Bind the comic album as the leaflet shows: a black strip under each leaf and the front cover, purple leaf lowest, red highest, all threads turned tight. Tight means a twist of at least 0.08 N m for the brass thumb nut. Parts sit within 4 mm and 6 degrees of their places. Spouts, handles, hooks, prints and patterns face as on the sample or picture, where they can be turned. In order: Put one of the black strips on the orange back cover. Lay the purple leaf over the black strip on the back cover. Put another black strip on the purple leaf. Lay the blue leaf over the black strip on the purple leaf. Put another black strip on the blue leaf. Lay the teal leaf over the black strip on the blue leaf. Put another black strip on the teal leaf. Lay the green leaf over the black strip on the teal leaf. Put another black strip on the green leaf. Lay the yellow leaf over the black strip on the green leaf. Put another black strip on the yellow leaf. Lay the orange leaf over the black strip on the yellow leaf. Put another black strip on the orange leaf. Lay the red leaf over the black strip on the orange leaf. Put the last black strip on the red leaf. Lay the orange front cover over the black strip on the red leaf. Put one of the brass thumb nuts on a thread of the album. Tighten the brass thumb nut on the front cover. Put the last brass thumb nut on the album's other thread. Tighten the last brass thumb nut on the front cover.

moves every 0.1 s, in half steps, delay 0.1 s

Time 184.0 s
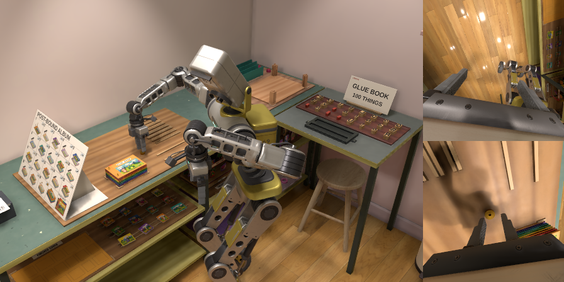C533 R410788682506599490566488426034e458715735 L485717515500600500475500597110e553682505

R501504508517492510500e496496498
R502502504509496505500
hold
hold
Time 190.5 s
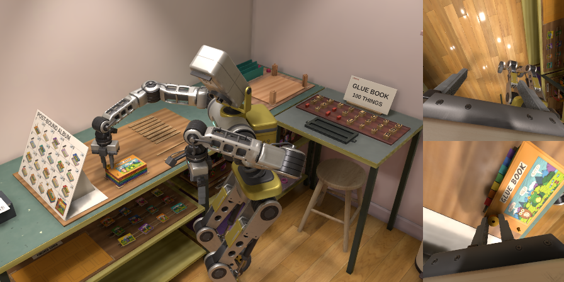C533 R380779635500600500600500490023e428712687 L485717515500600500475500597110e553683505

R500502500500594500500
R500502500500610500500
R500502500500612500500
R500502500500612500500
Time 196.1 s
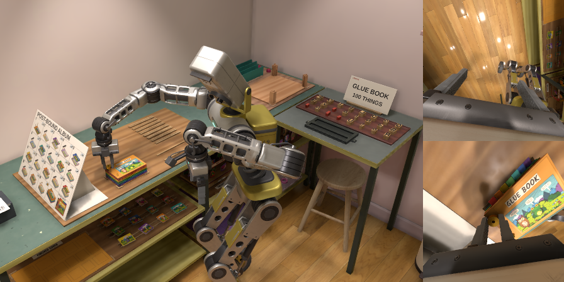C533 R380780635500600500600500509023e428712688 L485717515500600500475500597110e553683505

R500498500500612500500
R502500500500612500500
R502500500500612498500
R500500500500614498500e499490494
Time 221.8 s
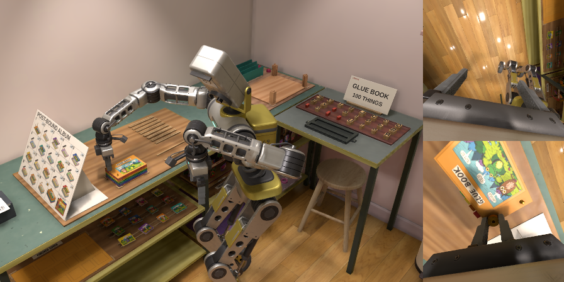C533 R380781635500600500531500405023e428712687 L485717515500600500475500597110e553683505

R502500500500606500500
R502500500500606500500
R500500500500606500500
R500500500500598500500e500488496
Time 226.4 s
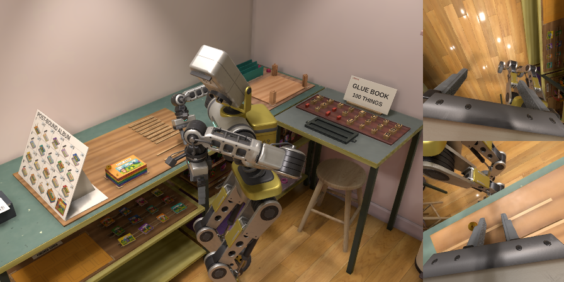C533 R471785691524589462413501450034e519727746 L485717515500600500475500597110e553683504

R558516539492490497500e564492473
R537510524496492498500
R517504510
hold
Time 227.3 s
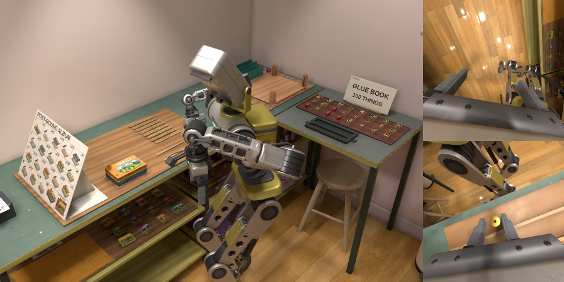C533 R482788699528587459417500444034e535726740 L485717515500600500475500597110e553683505

R498520500e489490507
R498524500e487486509
R500522500e489488507
R500512500e494494503
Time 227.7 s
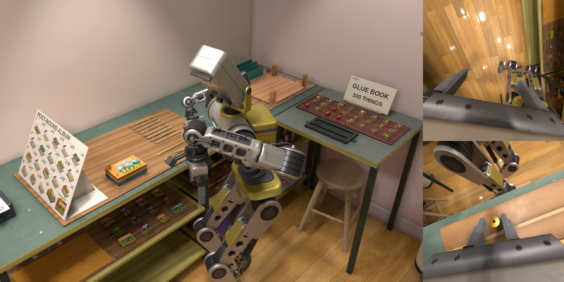C533 R482791699528587459417500444034e533724741 L485717515500600500475500597110e553683505

R500504500e496496502
hold
hold
R500500500500500500485
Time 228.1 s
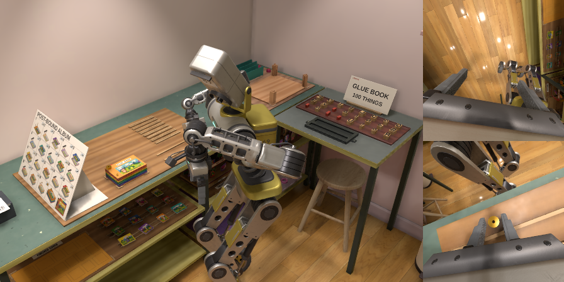C533 R482793699528587459417500444034e532723742 L485717515500600500475500597110e553683505

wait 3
R500500500500500500495
hold
hold
R500484500
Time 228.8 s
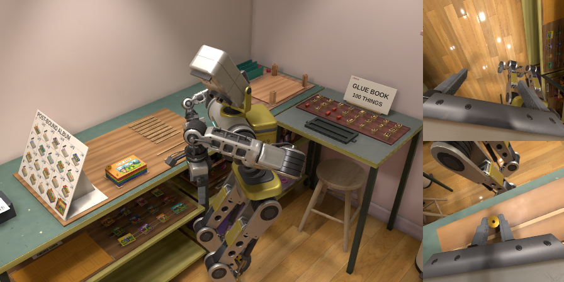C533 R482793699528587459417500444023e532723742 L485717515500600500475500597110e553683505

R494470495
R476466479
R454468460
R434476444e408510532
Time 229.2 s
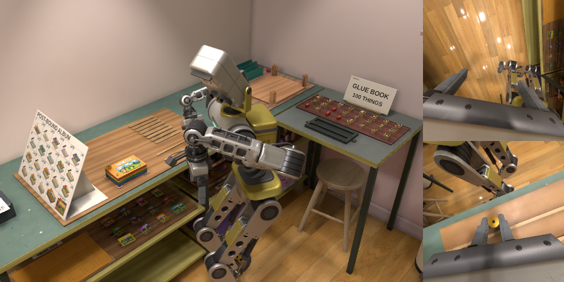C533 R478787696528587459417500444023e530723743 L485717515500600500475500597110e553683505

R421482433e376512528
R414486428
R414486428
R416484428
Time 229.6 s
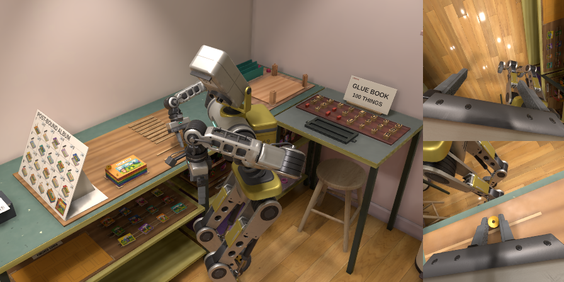C533 R461783681529587459418501443023e505724748 L485717515500600500475500597110e553683505

R416484428
R414486428
R414486428
R414486428e393466447
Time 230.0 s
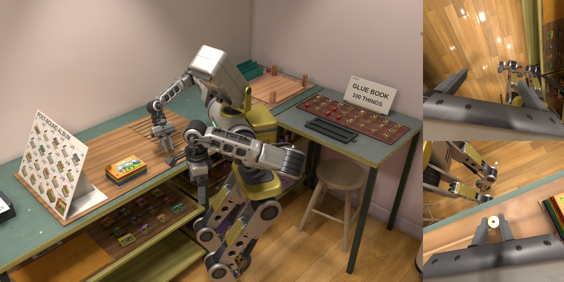C533 R443780665529587459418501443023e475717744 L485717515500600500475500597110e553683505

R414486428e400466438
R414486428
R416486428
R416486428
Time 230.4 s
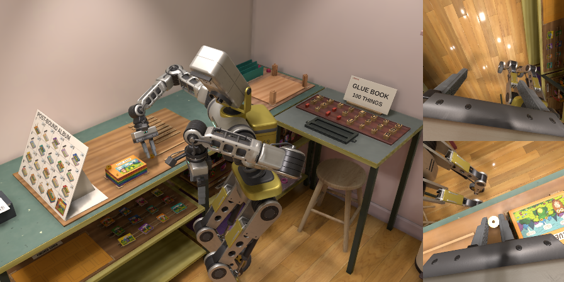C533 R425777649529587459417501444023e453710730 L485717515500600500475500597110e553683505

R416486428
R416488428
R415488430
R419494432
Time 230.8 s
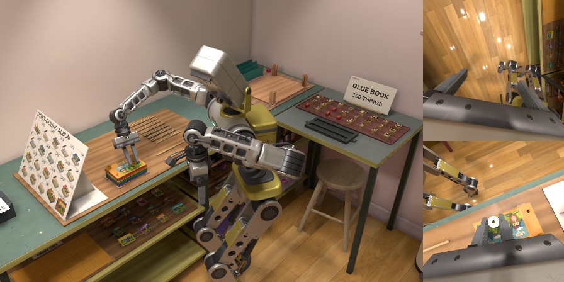C533 R407774634529587459417501444023e438709712 L485717515500600500475500597110e553683505

R428500439
R450510458
R472518479
R487514492
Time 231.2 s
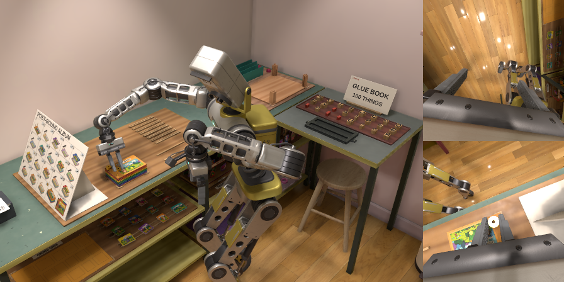C533 R394775622528587459418500443023e430712694 L485717515500600500475500597110e553683505

hold
hold
hold
R500506500
R498512500
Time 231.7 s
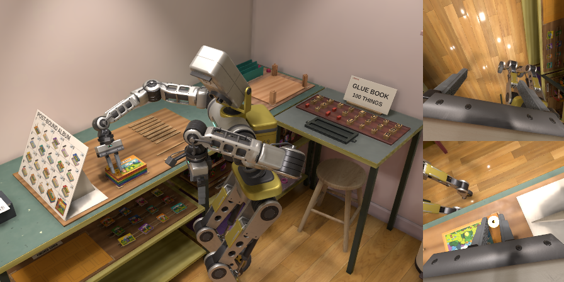C533 R393776622528587459417500444023e429713692 L485717515500600500475500597110e553683505

R498514500
R500512500
hold
hold
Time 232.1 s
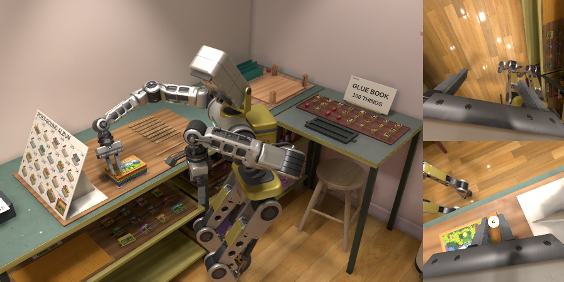C533 R392778622528587459417500444023e429714692 L485717515500600500475500597110e553683505

hold
hold
R500502500500500500510
R500502500500500500507
hold
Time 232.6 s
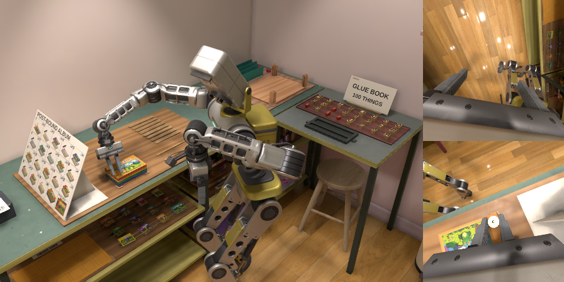C533 R392779622528587459417500444033e429714692 L485717515500600500475500597110e553683505

hold
hold
hold
R500500502506500503500
R500502502511500507500
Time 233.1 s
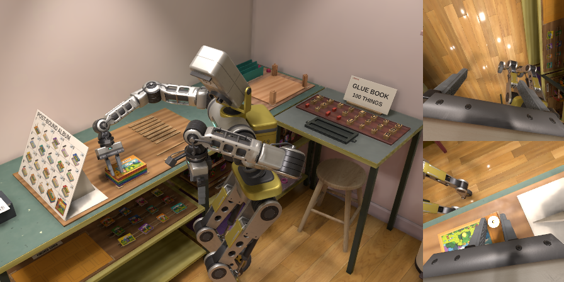C533 R392779622528587459417500444030e429714692 L485717515500600500475500597110e553683505

R498502500520500514500
R498502502526500519500
R498502502528500519500e499460476
R500502502530500520500
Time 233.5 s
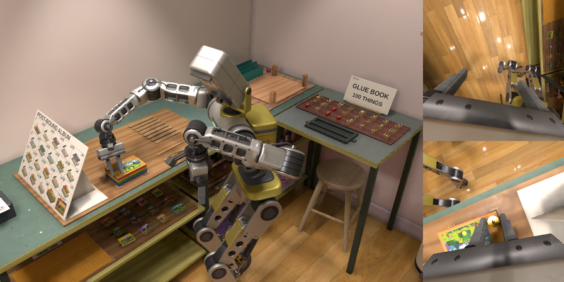C533 R392779622518595474417500444030e429709689 L485717515500600500475500597110e553683505

R500502500530500520500
R500502502528500519500
R498500502522500515500
R498498502517500510500
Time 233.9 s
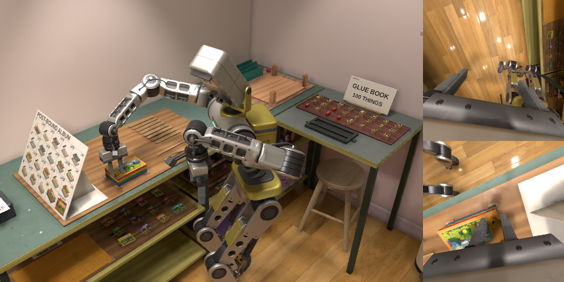C533 R392780622503600494417500444030e429702682 L485717515500600500475500597110e553683505

R500500502509500505500
hold
R500500500
hold
hold
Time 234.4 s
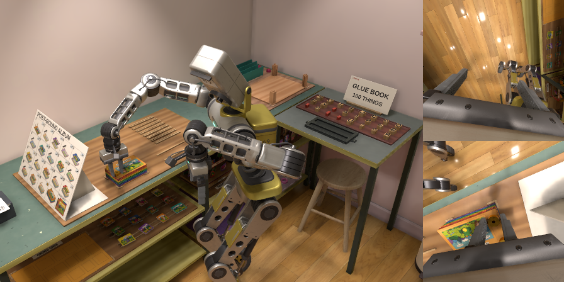C533 R392780623500600500417500444030e429700679 L485717515500600500475500597110e553683505

hold
R500500500500546500489
R500500500500592500500
R500498498500610500500
R500498498500606500500
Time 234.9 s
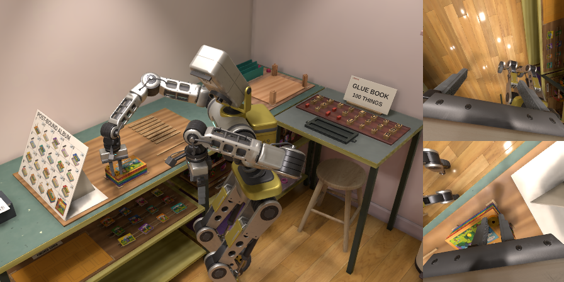C533 R392780623500600500404500474023e429699679 L485717515500600500475500597110e553683505

R500498500500568500495
R500498500500520500510
R500498500500460500507e500498498
R500500500500414500500
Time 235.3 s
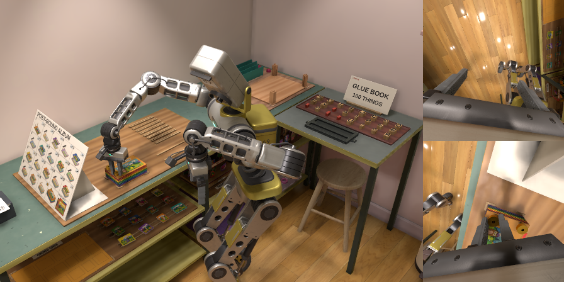C533 R392780622500600500403500523027e429697678 L485717515500600500475500597110e553683505

R500502500500392500500
R500502502500388500500
R498500500500388500500
R500500500500388500500
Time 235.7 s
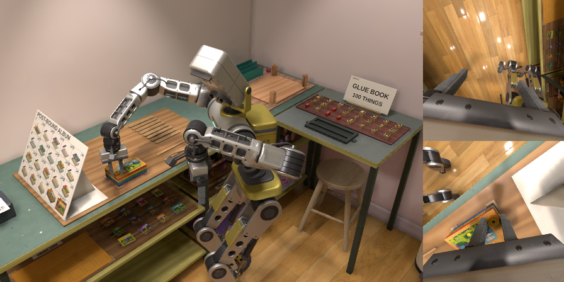C533 R392780622500600500412500453030e429699679 L485717515500600500475500597110e553683505

R500500500498388502500
R500500500498388500500
R500500500500388500500
R500500500500388502500
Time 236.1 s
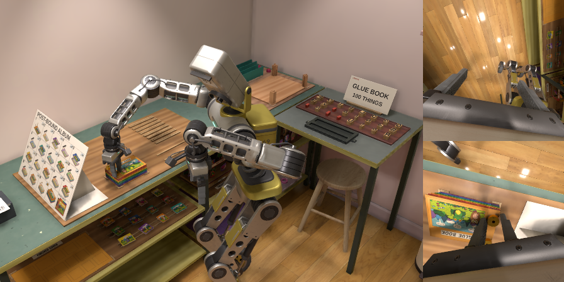C533 R392780622500600500476500403030e428703681 L485717515500600500475500597110e553683505

R502500500500388500500e500506504
R500500500500388500500
R498500500500388500500
R500500500500388500500
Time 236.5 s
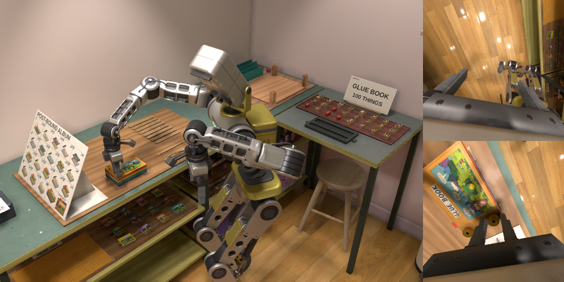C533 R392779622500600500555500417030e428705682 L485717515500600500475500597110e553683504

R500500500500388500500
R500500500498388500500
R500500500500388500500e500506502
R500500500500388500500
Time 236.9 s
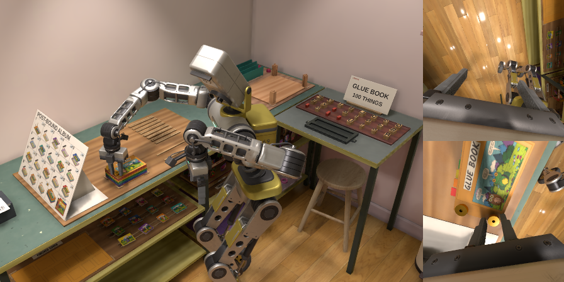C533 R392779622500600500599500485030e428707683 L485717515500600500475500597110e553683504

R500500500500388500500
R500500502500388500500
R500500500500388500500e502502504
R500500500500388500500
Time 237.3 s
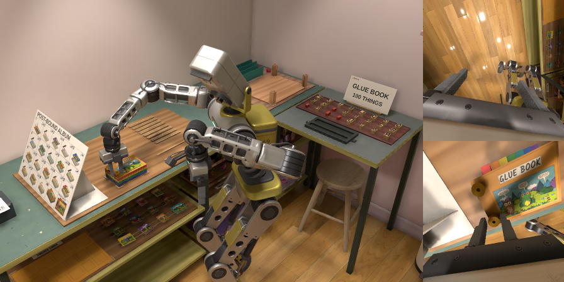C533 R392779622500600500577500563030e428709683 L485717515500600500475500597110e553683505

R500500500500386500500
R500500500500388500500
R500500500500388500500
R500500500500394500500
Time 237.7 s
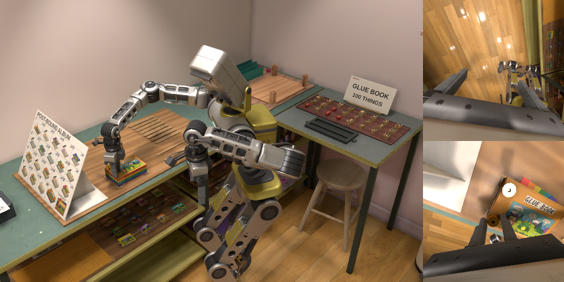C533 R392779622500600500505500600030e428710684 L485717515500600500475500597110e553683505

R500500500500432500500
R500500500500480500489
R500500500500540500500e500494498
R500500500500588500500
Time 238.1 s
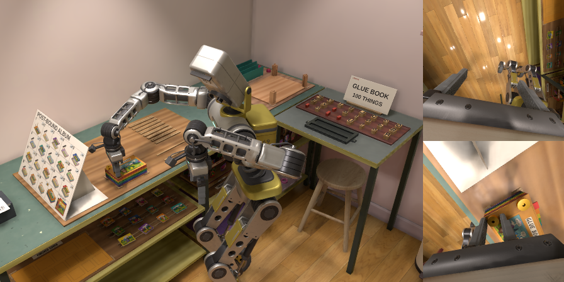C533 R392779622500600500456500590023e428711684 L485717515500600500475500597110e553683505

R500500500500608500500
R500500500500612500495e500488496
R500500500500612500500
R500500500500612500500
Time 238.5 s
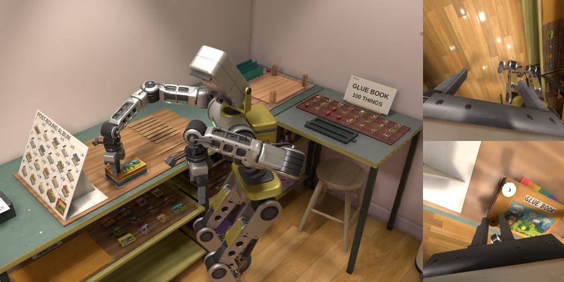C533 R392779623500600500527500596023e428709683 L485717515500600500475500597110e553683505

R500500498500612500500
R500500498500614500500
R500500498500614500500
R500500500500612500500e500488496
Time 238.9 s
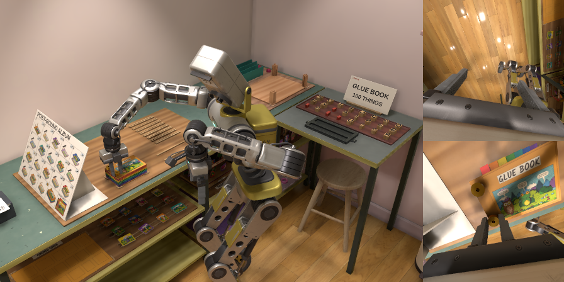C533 R392779623500600500590500544023e428708683 L485717515500600500475500597110e553683505

R500500500500612500500
R500502500500612500500
R500502500500612500500
R500502500500612500500
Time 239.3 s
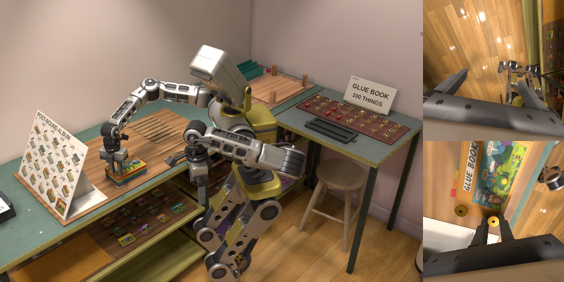C533 R392779622500600500593500463023e428706682 L485717515500600500475500597110e553683504

R500502500500612500500e502486496
R500502500500612500500
R500502500500612500500
R500502500500612500500
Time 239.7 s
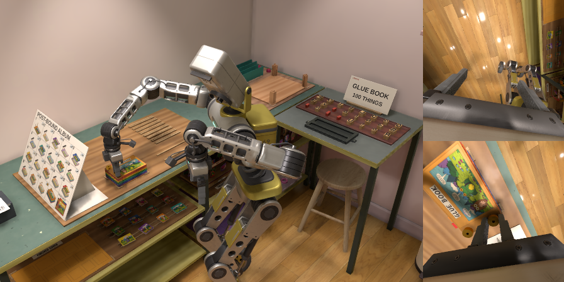C533 R392779622500600500535500407023e428704682 L485717515500600500475500597110e553683505

R500502500500612500500
R500502500500612498500
R500502500500612498500e503482490
R500502500500612500500
